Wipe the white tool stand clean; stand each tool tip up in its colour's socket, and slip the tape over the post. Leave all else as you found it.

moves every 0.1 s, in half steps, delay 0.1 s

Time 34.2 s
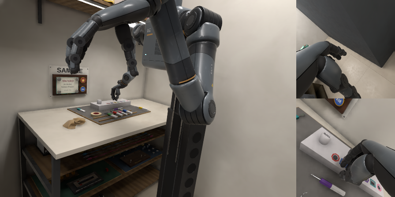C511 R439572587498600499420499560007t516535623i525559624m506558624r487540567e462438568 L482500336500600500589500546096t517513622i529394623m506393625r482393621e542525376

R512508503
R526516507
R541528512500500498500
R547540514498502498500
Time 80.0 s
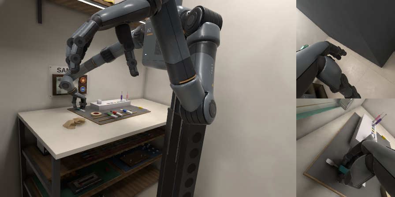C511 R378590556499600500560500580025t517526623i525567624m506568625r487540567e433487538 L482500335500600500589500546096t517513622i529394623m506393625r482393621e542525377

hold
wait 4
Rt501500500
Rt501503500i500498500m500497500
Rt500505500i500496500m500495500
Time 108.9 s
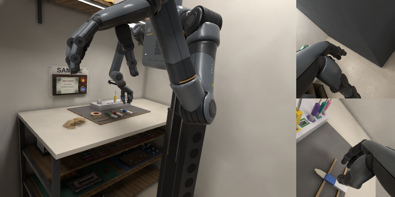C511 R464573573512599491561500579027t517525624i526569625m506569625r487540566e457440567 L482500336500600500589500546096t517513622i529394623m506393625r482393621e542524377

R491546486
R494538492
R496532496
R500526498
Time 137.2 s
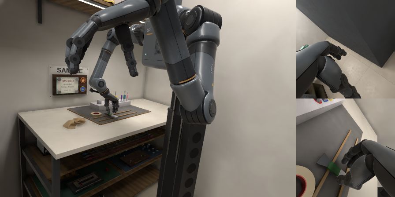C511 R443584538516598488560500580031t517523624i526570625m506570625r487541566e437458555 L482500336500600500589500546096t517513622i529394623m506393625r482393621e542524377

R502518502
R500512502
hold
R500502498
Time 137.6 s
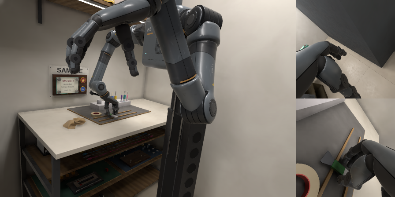C511 R444588538516598488560500580031t517523624i526570625m506570625r487541566e436461553 L482500336500600500589500546096t517513622i529394623m506393625r482393621e542524377

hold
hold
Rt500504500i500498500m500497500
Rt500506500i500496500m500494500
Ri500496500
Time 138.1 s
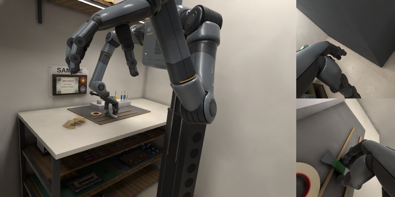C511 R444588538516598488560500580029t517524624i526570625m506570625r487541566e436461553 L482500336500600500589500546096t517513622i529394623m506393625r482393621e542524377

Rt500505500i500495500m500494500
Rt500504500i500495500m500494500
Rt500499500i500495500m500499500
Rt500503499i500499500m500498499
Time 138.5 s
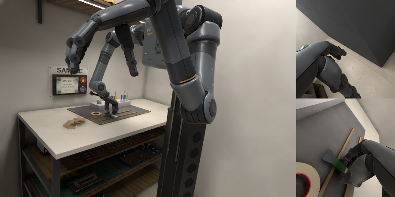C511 R444588538516598488560500580018t517529624i525564625m506563625r487541566e436461553 L482500336500600500589500546096t517513622i529394623m506393625r482393621e542524377

Rt501509498i500498499m500496498r500500499
Rt501514496i500497498m500494497r500500497
Rt501514496i500495498m500493497
Ri500494498r500500497
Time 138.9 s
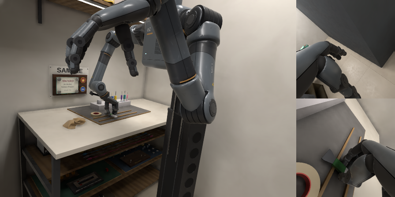C511 R444588538516598488560500580017t517530623i525564624m506563625r487541565e436461553 L482500336500600500589500546096t517513622i529394623m506393625r482393621e542524377

Rr500500497
hold
Rr500500497
hold
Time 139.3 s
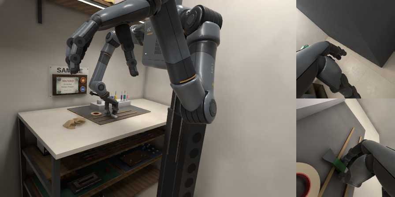C511 R444588538516598488560500580016t517530623i525564624m506563625r487541561e436461553 L482500336500600500589500546096t517513622i529394623m506393625r482393621e542524377

R500498500r500501497
R500494500
R500486500
R500470502502500500500r500501498
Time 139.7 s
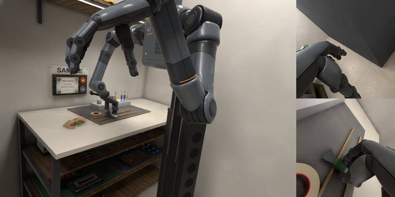C511 R444587538516598488560500580016t517530623i525564624m506563625r487542558e436461553 L482500336500600500589500546096t517513622i529394623m506393625r482393621e542524377

R500454506504502504500
R505446522515502511500
R508446540525502519500
R513456563540504530500
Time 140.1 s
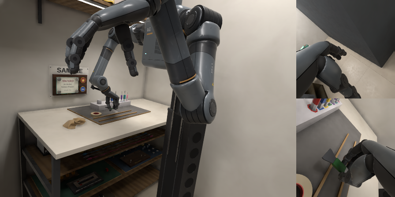C511 R444578541510599495561498579016t517530623i525564624m506563625r486542556e439454556 L482500336500600500589500546096t517513622i529394623m506393625r482393621e542524377

R514468581550506542500
R516476589552504549500
R519480595555502551500
R521484597553502555500
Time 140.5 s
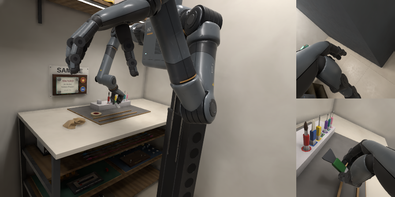C511 R446570560479593529565491575016t517531623i525564624m506563625r486542556e443450559 L482500336500600500589500546096t517513622i529394623m506393625r482393621e542524377

R523486599551498558500e483550487
R525486601549494560500
R523488603547492560500
R523488605541488558500
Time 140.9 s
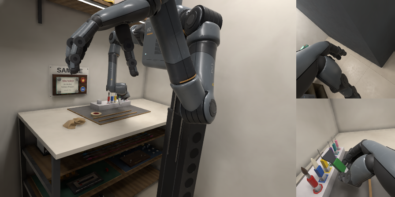C511 R449566583444560557567493574016t517531623i525564624m506563625r486542556e441460557 L482500336500600500589500546096t517513622i529394623m506393625r482393621e542524377

R517488599533484554500
R504494586524484541500
R487502569515488527500
R472508549509494514500
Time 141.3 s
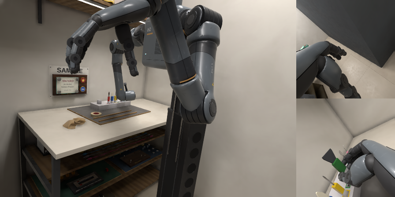C511 R450563602423524559561499580016t517531623i525564624m506563625r486542556e442474557 L482500336500600500589500546096t517513622i529394623m506393625r482393621e542524377

R466512534
R471512521
R483506515
hold
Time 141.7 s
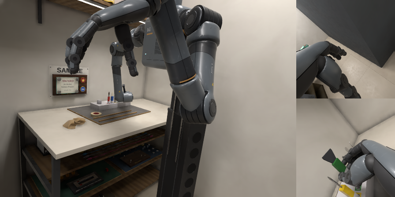C511 R443565609421519558559500581016t517531623i525564624m506563625r486542556e443477556 L482500336500600500589500546096t517513622i529394623m506393625r482393621e542524377

R500500502
hold
hold
R498502500500502498500
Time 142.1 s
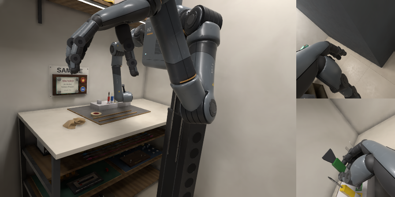C511 R443566610421519558559500580016t517531623i525564624m506563625r486542556e443477556 L482500336500600500589500546096t517513622i529394623m506393625r482393621e542524377

R498506498504502496500
R498510498506502494500
R500512498506502494500
R498510498506502496500
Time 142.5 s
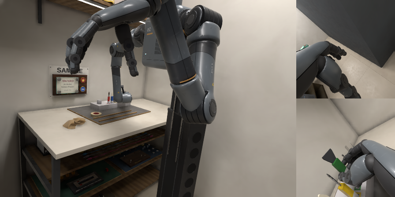C511 R443567609423520560561495579016t517531623i525564624m506562625r486542556e443478555 L482500336500600500589500546096t517513622i529394623m506393625r482393621e542524377

R498510498
R500510500500500498500
R500508500
R500508500
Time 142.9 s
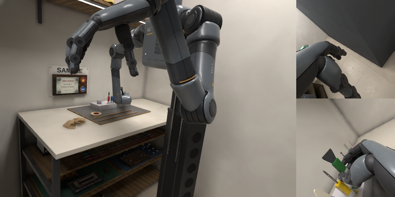C511 R443569609423521561561493579016t517531623i525564624m506562625r486542556e443481554 L482500336500600500589500546096t517513622i529394623m506393625r482393621e542524377

R500508500
R500508500
R500510500
R500512500
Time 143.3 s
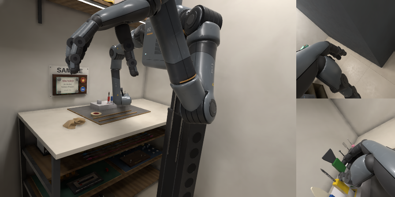C511 R443571609423521561561493579016t517531623i525564624m506563625r486542556e444483554 L482500336500600500589500546096t517513622i529394623m506393625r482393621e542524377

R500512500
R500512500
R500512500
R500510500
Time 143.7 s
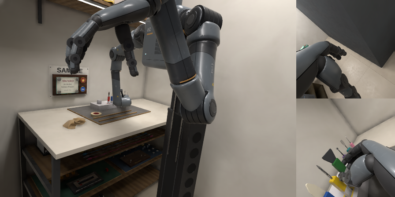C511 R443574609423521561561493579016t517531623i525564624m506562625r486542556e444485553 L482500336500600500589500546096t517513622i529394623m506393625r482393621e542524377

R500508500
R500508500
R500510500
R500508500
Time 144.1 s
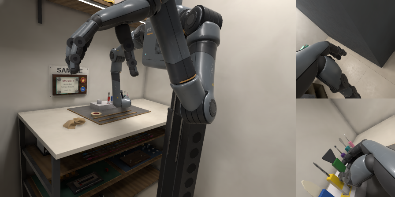C511 R443576609423521561561493579016t517531623i525564624m506563625r486542556e445487552 L482500336500600500589500546096t517513622i529394623m506393625r482393621e542524377

R498508502
R498508500
R500500500
hold
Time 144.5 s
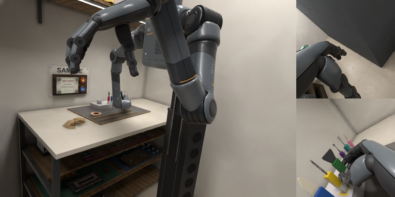C511 R443577609424521561561493579016t517531623i525564624m506563625r486542556e445489552 L482500335500600500589500546096t517513622i529394623m506393625r482393621e542524377

hold
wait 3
Rt500511497
Rt500505499i500497500m500497499
Rt500499500i500501500m500501500
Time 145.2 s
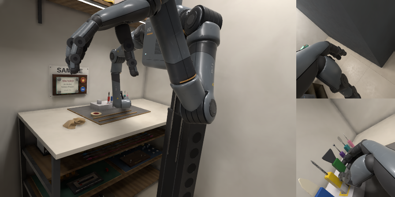C511 R443577609423521561561493579016t517530623i525564624m506563625r486542556e445489552 L482500336500600500589500546096t517513622i529394623m506393625r482393621e542524377

hold
Rt500499500i500502500m500502500
Rt500498500i500503500m500503500
hold
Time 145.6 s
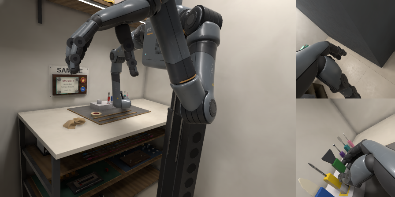C511 R443577609424521561561493579020t517528624i525566624m506564625r486542556e445489552 L482500336500600500589500546096t517513622i529394623m506393625r482393621e542524377

Ri500501500m500503500
Rt500498500i500499500
hold
R498500500t501498500
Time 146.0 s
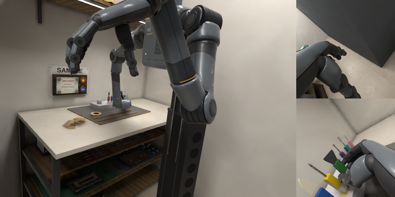C511 R443577609424521561561493579022t517528623i525567624m506567624r486542556e445489552 L482500336500600500589500546096t517513622i529394623m506393625r482393621e542524377

Rt501497500
Rm500499500
hold
Rt500497500
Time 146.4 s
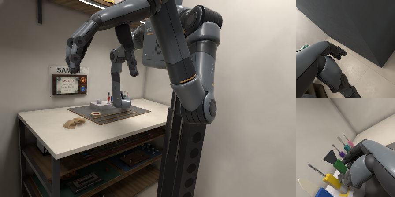C511 R443577609423521561561493579023t517527623i525566624m506567625r486542556e445489552 L482500336500600500589500546096t517513622i529394623m506393625r482393621e542524377

hold
R504498496
R508498492
R517494483t499497501
R529488471500500498500t499497501i500502500m500502500
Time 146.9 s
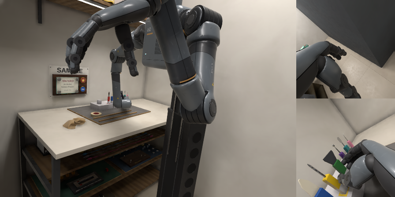C511 R444577608423521561561493579024t517526623i525566624m506566624r486542556e445488552 L482500336500600500589500546096t517513622i529394623m506393625r482393621e542524377

R524482449495500488500t500492501i501508500m500509500r500499505
R507480430491500476500t500489500i501513500m500514500
R480482411486498461500t500485500i502517500m500517500r500499505
R457486398479496447500t500483500i502518500m500517500r500499505
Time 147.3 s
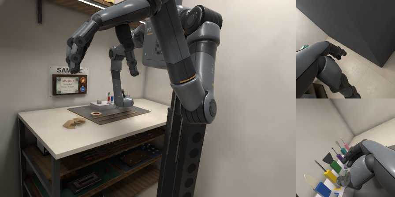C511 R448574598426530560560490579039t517518624i526574624m506574625r487541560e442483552 L482500336500600500589500546096t517513622i529394623m506393625r482393621e542524377

R443486391475494441500t500482500i502518500m500517500r500499505
R439484389473490439500m500512500
R439484389469486441500r500500502
R439482389467484442500
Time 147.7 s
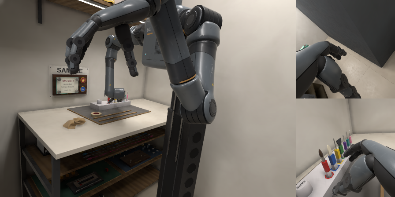C511 R437571575444568548550481585082t517498624i528596625m506595625r487540566e436465552 L482500336500600500589500546096t517513622i529394623m506393625r482393621e542524377

R439480391465482444500
R441480393463480446500
R445484401464480450500
R450492410466480454500
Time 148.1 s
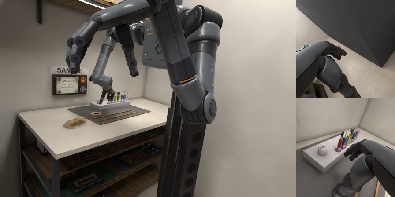C511 R426568550475594522531487594085t517496624i528597625m506597625r487540566e437451554 L482500336500600500589500546096t517513622i529394623m506393625r482393621e542524377

R463508434474484465500
R476526457483488479500
R489532479492494490500e479514479
R496526494
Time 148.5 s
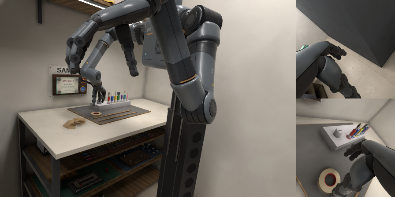C511 R419569534499600501518499598085t517496624i528597625m506597625r487540566e435450552 L482500336500600500589500546096t517513622i529394623m506393625r482393621e542524377

R500516500
hold
hold
R500500502
